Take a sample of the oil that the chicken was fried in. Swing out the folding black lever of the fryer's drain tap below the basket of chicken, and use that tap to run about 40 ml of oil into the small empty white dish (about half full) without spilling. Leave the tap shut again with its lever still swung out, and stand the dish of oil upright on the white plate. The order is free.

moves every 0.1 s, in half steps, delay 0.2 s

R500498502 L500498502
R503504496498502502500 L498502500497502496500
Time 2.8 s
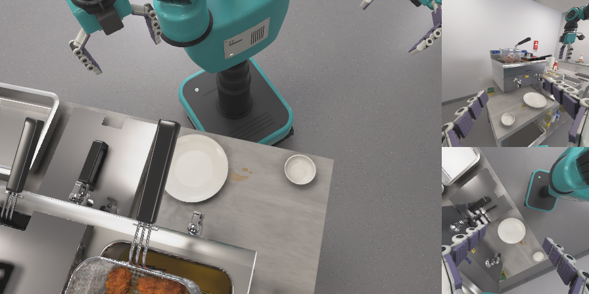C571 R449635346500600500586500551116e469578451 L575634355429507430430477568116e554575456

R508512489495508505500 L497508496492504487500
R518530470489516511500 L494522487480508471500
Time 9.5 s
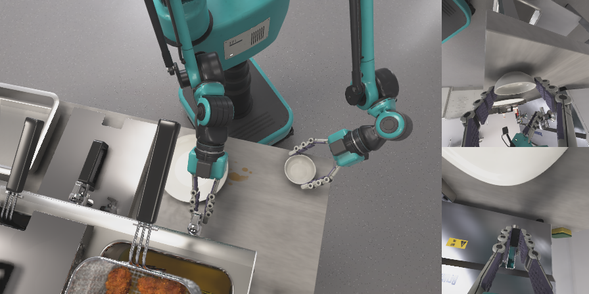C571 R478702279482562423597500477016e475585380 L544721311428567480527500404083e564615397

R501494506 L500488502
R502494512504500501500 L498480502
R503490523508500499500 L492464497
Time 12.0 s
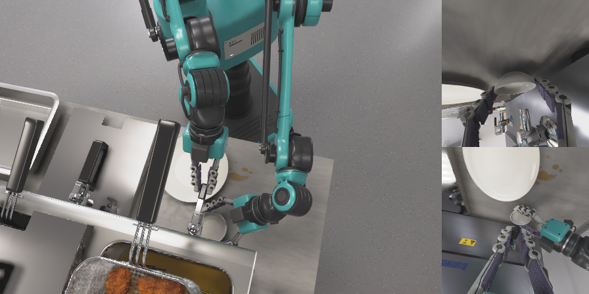C571 R482685292489587452597499477016e467575408 L483720272427567484522501402083e535641382

hold
hold
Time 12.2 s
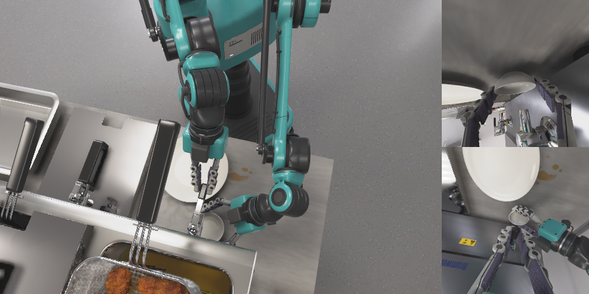C571 R482685292489587452597499477016e467575408 L482720272427567484522501402083e534642382

hold
R500490500498504502500
R506488497498510502500
R515490494498522502500
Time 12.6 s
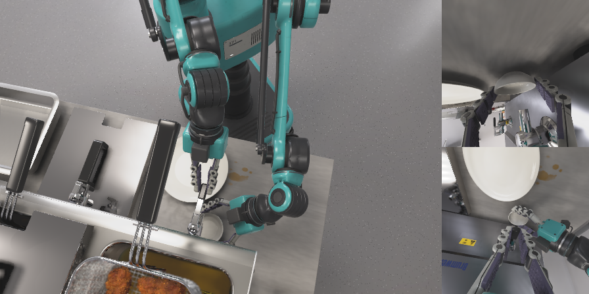C571 R482685292489587452597499477016e467575408 L481720272427567484522500402083e534642382

R523490491498532502500
R530490488496536501500
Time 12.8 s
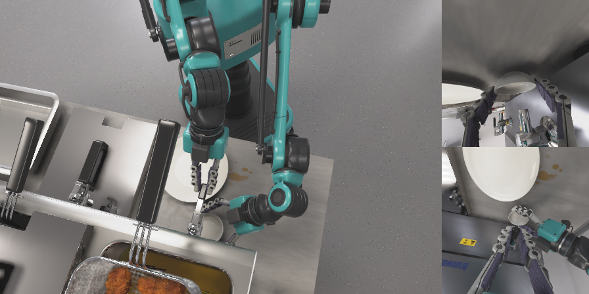C571 R482685292488587453597500475016e467575407 L481720272427567484522500402083e534642382

R530490488496536501500
R524490489496530499500 L499496504
